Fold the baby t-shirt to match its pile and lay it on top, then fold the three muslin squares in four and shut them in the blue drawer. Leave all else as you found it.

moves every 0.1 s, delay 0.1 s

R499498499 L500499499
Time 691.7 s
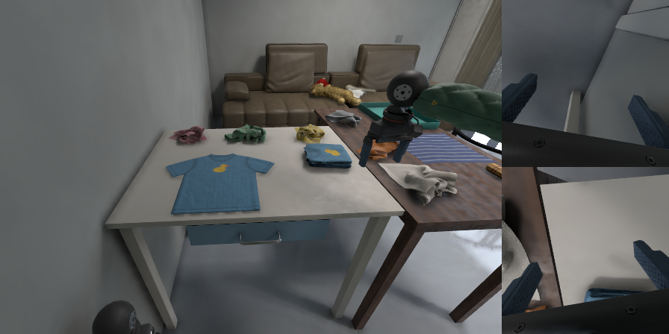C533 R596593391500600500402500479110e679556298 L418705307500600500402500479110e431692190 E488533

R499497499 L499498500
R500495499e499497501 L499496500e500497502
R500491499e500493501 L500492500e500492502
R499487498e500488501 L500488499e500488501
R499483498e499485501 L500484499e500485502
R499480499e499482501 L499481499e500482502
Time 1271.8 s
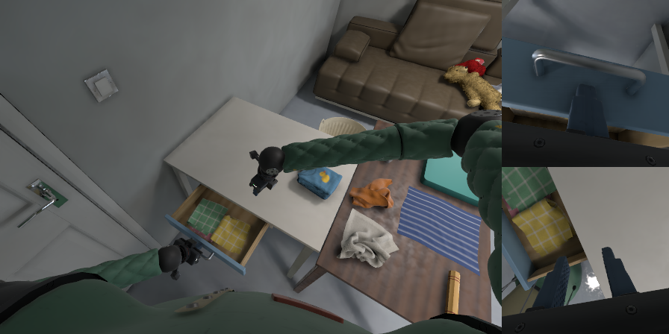C554 R508692360485598509568503573040e631591334 L445747324529584546416500554000e335638244 E506553

L518498527503500499500
L519497527503500498500
L519497527503500498500e514513519
L519497529503500498500
L519497528503500498500
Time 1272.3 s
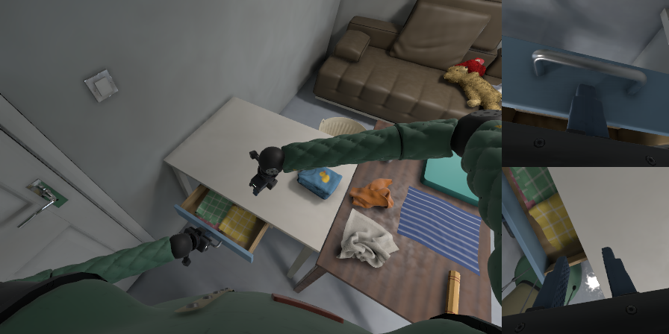C554 R508692360485598509568503573040e631591334 L454747337531582548416500554000e342645252 E506553

L519497528503500498500
L519497527503500499500
L519497528503500499500
L518497527503500498500
L518497526503500498500
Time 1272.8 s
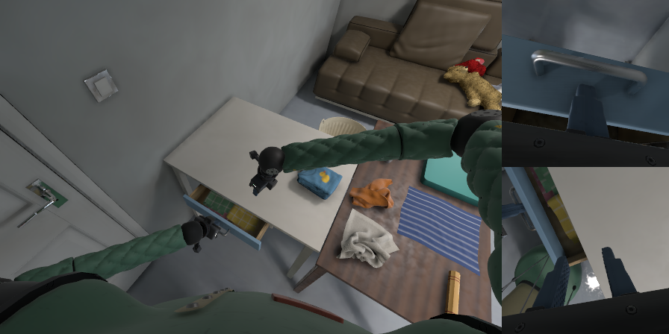C554 R507692359485598509568503573040e631591334 L462747351532580551416500554000e349651259 E506553

L516497524
L516497523503500499500
L515497522
L513497519502500498500e513505517
L512497517
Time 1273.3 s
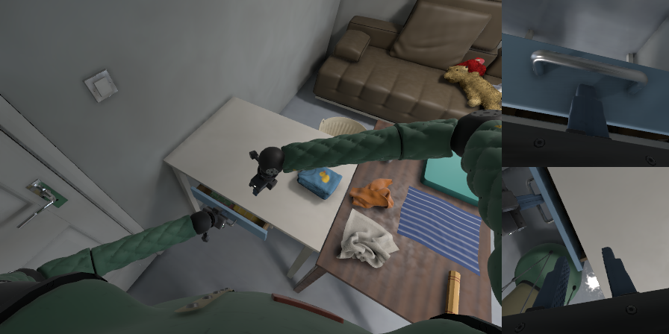C554 R507692359485598509568503573040e631591334 L468747360533578552416500554000e355655263 E506553

L511497516502500499500
L510497514
L509497512502500499500
L507497509
L505497506
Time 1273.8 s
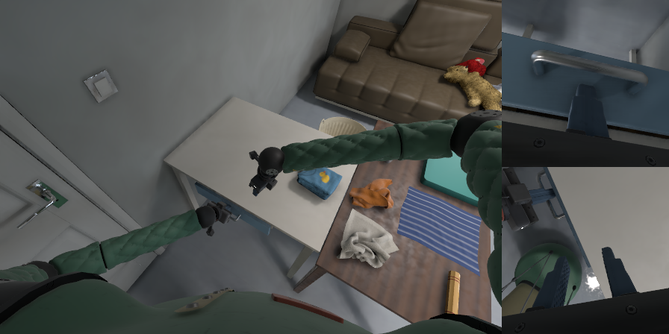C554 R507692359485598509568503573040e631591334 L473747367534577553416500554000e359657268 E506553

hold
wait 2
L503497503
L504497505
L505497506
L506497507
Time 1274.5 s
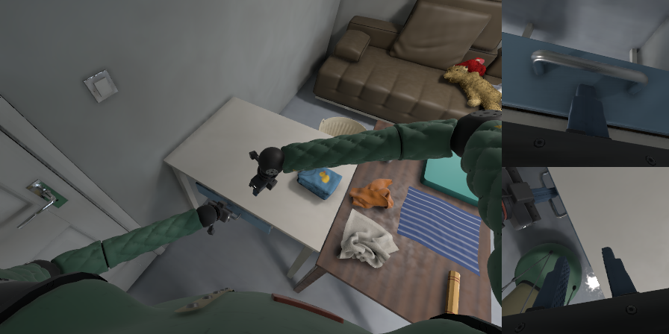C554 R507692359485598509568503573040e631591334 L473747368534577553416500554000e360657270 E506553

L505497507
L505497506
hold
hold
hold
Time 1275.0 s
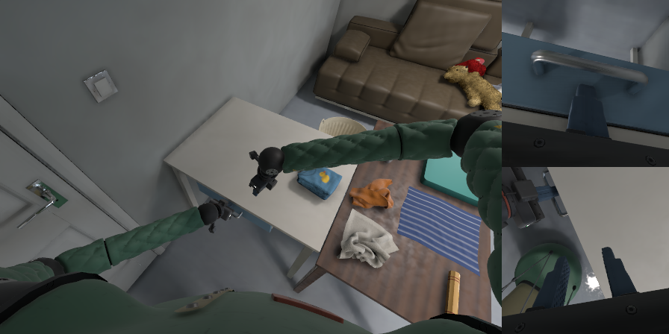C554 R507692359485598509568503573040e631591333 L474747369534577553416500554000e361658271 E506553

L503497504
L504497505
L504497505
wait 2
L505497506
L506497507
L506497508
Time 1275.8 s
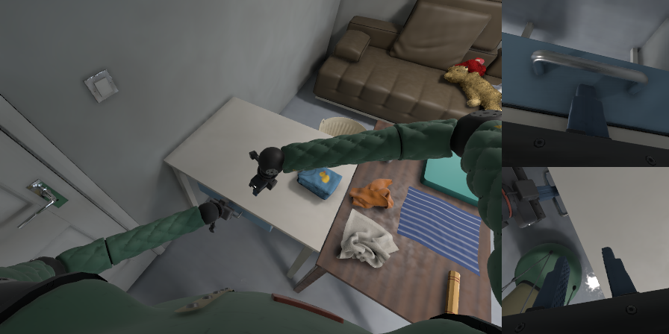C554 R507692359485598509568503573040e631591334 L475747370534578553416500554000e362658272 E506553

hold
hold
R503499498 L504495505
R504498496500500500505 L502494501
R506496493 L498491496
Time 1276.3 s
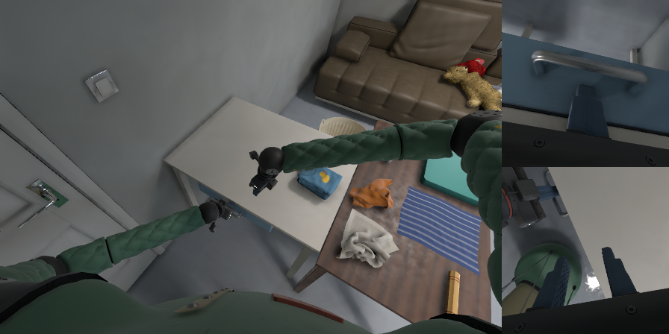C554 R508692359485598509568503573040e631591334 L475747370534578553416500554000e362658272 E506553

R507494491500500500511 L494488489
R509492489 L490487482
R511492487500500500507 L489486481501500500510
R513491485 L489482481500500501509e484488497
R514491485500500500507 L490477482498500501520
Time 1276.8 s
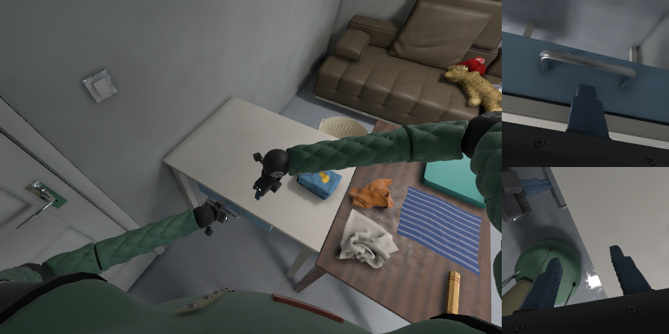C554 R512689354485598509568504573058e637590330 L470741363534577554416500554001e353653265 E506553

R515491485 L490471483496500502500
R515491485500500500507 L490468483495500503526
R516490484e514493491 L489464483495500504500
R516490483500500500507e514492491 L488463484495500504519
R515490484e514492491 L486461486494500504500
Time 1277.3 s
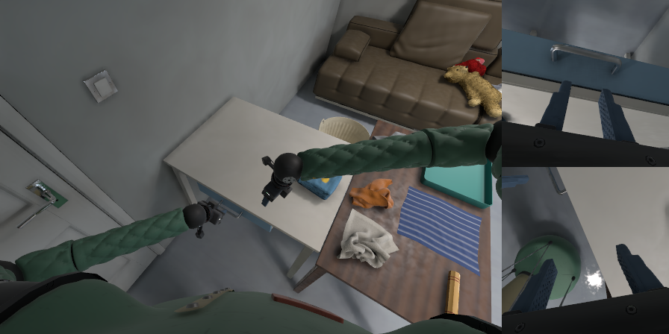C554 R519684346485598509568503573079e645586324 L464725354530582548416500554044e342643266 E506553

R514491484500500500506 L485460488494500503518
R514492485 L485459489494500504500
R513493486500500500504 L485461489494500504514
R510494488 L487466492494501503500
R509495491 L487470493495501503505
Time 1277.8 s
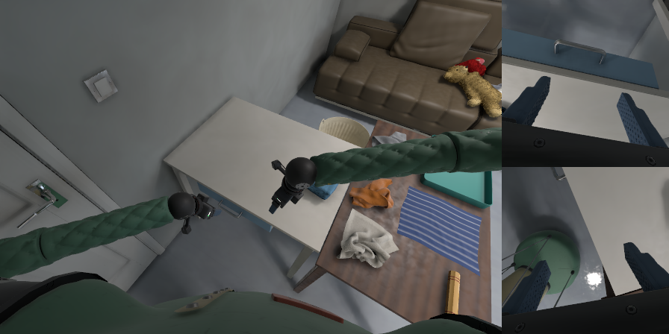C554 R526681339485598509568503573089e651584319 L457707349525588540416500553085e334632270 E506553

R506496493 L491478495496500503500
R504496495 L495485496
L498492498
R502499499
hold
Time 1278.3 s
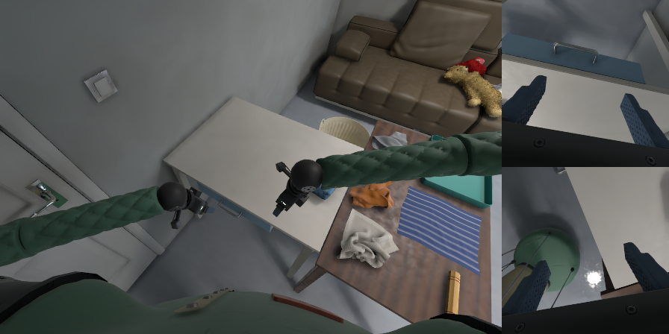C554 R528679337485598509568503573089e654583317 L452697347522591535416500554090e329624272 E506553

R501499499
hold
hold
hold
hold
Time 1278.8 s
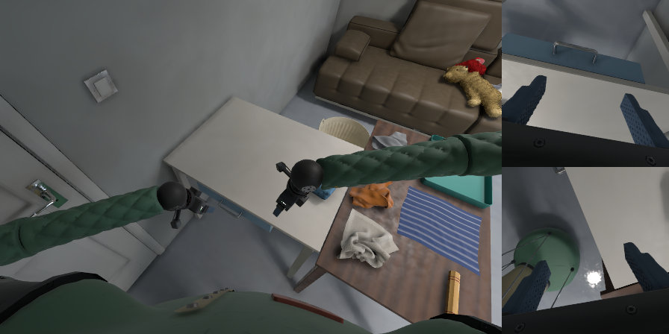C554 R528679337485598509568503573089e654583317 L452697347522591535416500554090e329624272 E506553

hold
hold
hold
hold
hold
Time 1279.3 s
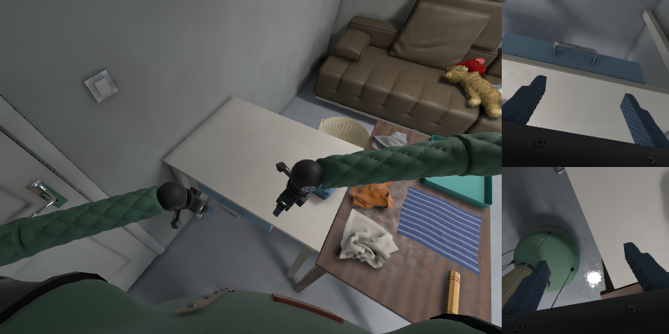C554 R528679337485598509568503573089e654583317 L452697347522591535416500554090e329624272 E506553

done
